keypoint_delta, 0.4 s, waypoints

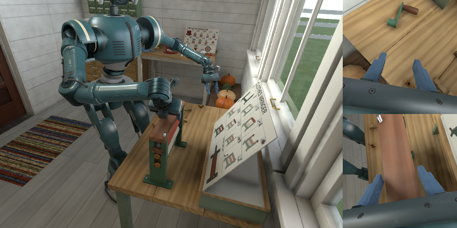R 10 407 665, 17 79 59, 96 -1 -27, 67. L 292 525 1165, 22 76 -61, -94 0 -33, 52. Base. Camera 1360, 2 51 86, 100 -4 0

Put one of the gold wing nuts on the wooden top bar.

R481479495508499503506499495 L476512498527503505510504520 B500500500
